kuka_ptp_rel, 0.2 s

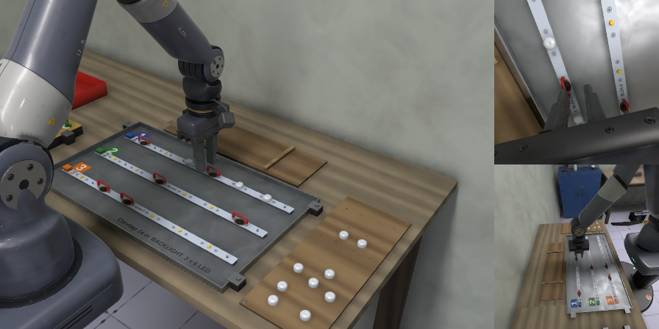R joints -3 44 95 0 40 -87, 491 22 45, 1 0 -100, -100 1 -1, 24. Torso joints 533. Base. Camera -194 -599 640, 67 50 -55, 60 -80 1

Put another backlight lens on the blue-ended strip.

PTP_REL {A1 6.29, A2 -1.01, A3 2.09, A4 0.06, A5 -1.07, A6 -6.34}
